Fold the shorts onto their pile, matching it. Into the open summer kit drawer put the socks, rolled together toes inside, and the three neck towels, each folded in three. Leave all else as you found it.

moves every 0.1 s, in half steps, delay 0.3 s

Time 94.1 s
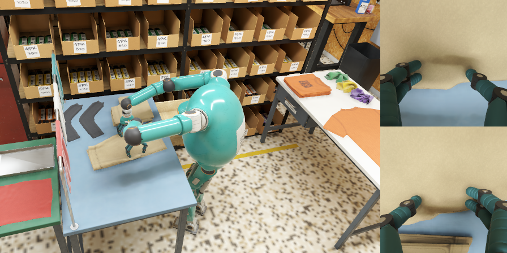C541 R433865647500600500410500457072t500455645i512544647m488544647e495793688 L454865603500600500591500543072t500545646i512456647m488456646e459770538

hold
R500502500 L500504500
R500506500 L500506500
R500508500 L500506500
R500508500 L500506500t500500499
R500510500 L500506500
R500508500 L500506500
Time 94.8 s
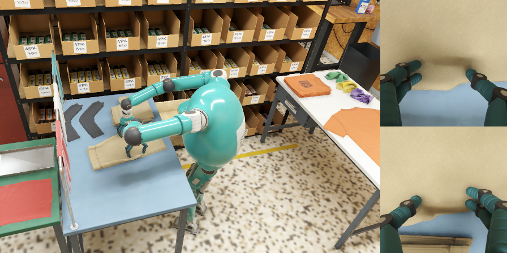C541 R433865647500600500410500457072t500455645i512544647m488544647e495794687 L454865603500600500591500543072t500545646i512456647m488456646e459771538

hold
L500506500500500498500
R500506500502500498500
hold
Lm500501501
Lt500499501i500501500
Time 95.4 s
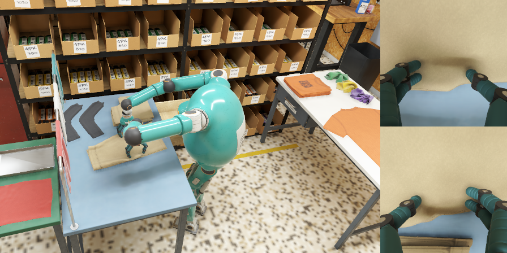C541 R433866647499600500410499457072t500455645i512544646m488544646e495794687 L454866603500600500590500543072t500545645i512456647m488456646e459771538

Rt500505500i500496500m500496500 Lt500495501i500504500m500505501
Ri500495500m500495500 Li500505500m500505500
Rt500505500 Lt500495500i500505500
Rt500505500i500495500m500495500 Lt500495500i500505500m500505500
Rt500505500i500495500m500495500 Lt500495500i500505500m500505500
Rt500505500 L500504500t500495500i500505500m500505500
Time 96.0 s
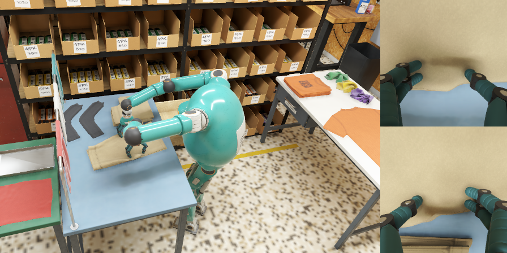C541 R433866647499600500410499457067t500458645i512541646m488541646e495794687 L454865604500600500591500543067t500542646i512458646m488458647e459771538

Rt500505500i500495500m500495500 Lt500495500i500505500m500505500
Rt500505500 L500506498t500495500i500505500m500505500
Rt500505500i500495500m500495500 Lt500495500i500505500m500505500
Rt500505500i500495501m500495501 Lt500495500i500505500m500505500
Rt500505500 Lt500495500i500505500m500505500
R502508502t500505500i500495500m500495500 Lt500495500i500505500m500505500
Rt500505500i500495500m500495500 Lt500495500i500505500m500505500
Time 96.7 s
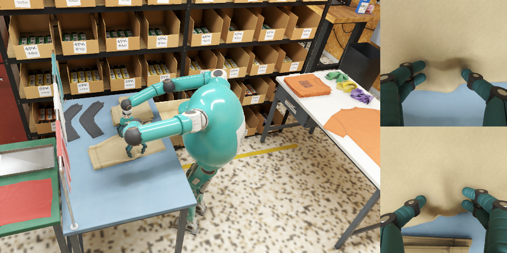C541 R433866647500600500410500457056t500463645i512537646m488536646e495794687 L454865604500600500591500542056t500537646i512464646m488464647e459771538

Rt500505500i500495500m500495500 L500508500t500494500i500505500m500505500
R500508502t500505500i500495500m500495500 Li500505500m500505500
Rt500505500i500495500m500495500 Lt500494500i500505500m500505500
Rt500505500i500495500m500495500 L500506498t500494500i500505500m500505500
R500506502t500506500i500495500m500495500 Lt500494500i500505500m500505500
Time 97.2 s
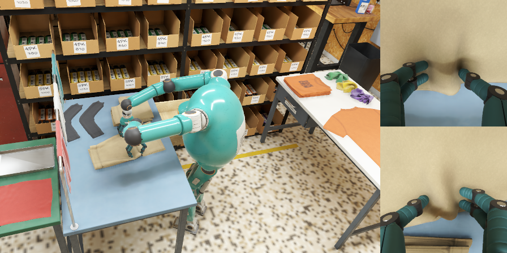C541 R433866647499600500410500457047t500468646i512533646m488532646e495794687 L454865604500600500591500542047t500532646i512468646m488468647e459771538

Rm500495500 Lt500494500i500505500m500505500
Rt500506500i500495500m500495500 Lt500494500i500505500m500505500
R502508502t500506499 Lt500494500i500505500m500505500
Ri500496500m500496500 Lt500494500i500505500m500505500
Rt500506499i500496500m500496500 Lt500494500i500505500m500505500
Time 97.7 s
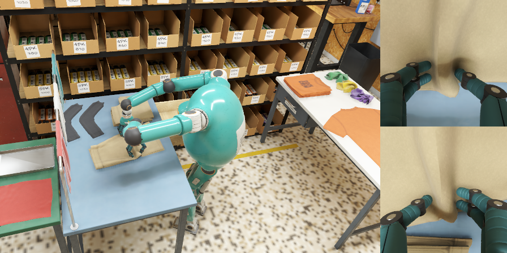C541 R433866647500600500410500457037t500474646i512528646m488527646e495794686 L454865604500600500591500542035t500525646i512473646m488473647e459771538

Rt500505500i500496500m500496500 Lt500494500i500505500m500505500
Ri500496500m500496500 Lt500494500i500505500m500505500
Rt500504500i500496500m500496500 Lt500494500i500505500m500505500
Rt500504500i500496500m500496500 Lt500494500i500505500m500505500
Rt500505500m500496500 Lt500494500i500505500m500506500
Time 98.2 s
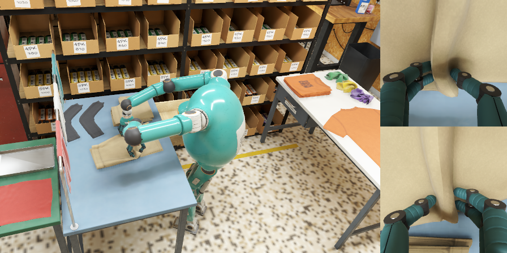C541 R433866647500600500410500457026t500480645i512523646m488523646e495794687 L454865604500600500591500542022t500518646i512479647m488479647e459771538

Ri500496500m500496500 Lt500498500i500505500m500506500
Rt500505500m500496500 Lt500499499i500506500m500506500
Rt500505500i500496501 Lt500500499i500506499m500507499
Rt500505500m500496501 Li500507499m500507499
Rt500505500i500496501 Li500507499m500507499
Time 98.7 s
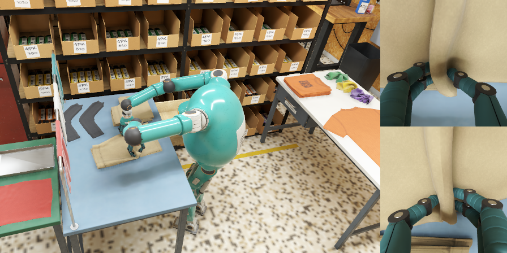C541 R433866647500600500410500457018t500484645i512520646m488519646e495794687 L454865604500600500591500542014t500514646i512482647m488483647e459771538

Rt500501500i500495500m500495500 L502506500m500506499
Ri500494500m500494500 Li500506499m500507499
Ri500494499m500494499 Li500506499
R500508502i500494499m500494499 Li500506499m500507499
Ri500494499m500494499 Li500506499m500501499
Ri500494500m500494500 Lt500493498i500505498m500506498
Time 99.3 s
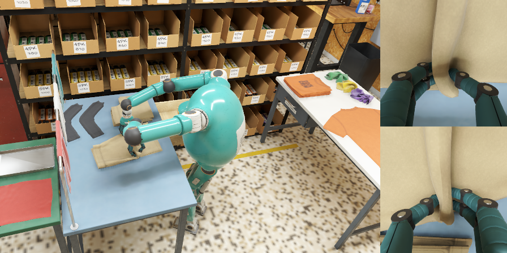C541 R433865647500600500410500457012t500486646i512515647m488515647e495794687 L454865604500600500590500543011t500516646i512487647m488489647e459771538

Rm500494500 Lt500483493i500513494m500513494
Rt500503499i500499499m500498499 Lt500474487i500520490m500521490
R502508504t500513495i500491496m500491496 Lt500473485i500521490m500521489
Rt500523489i500484492m500484492 L500506498t500474486i500519491
Rt500529484i500478490m500478489 L500508498
Rm500479490 Lm500519491
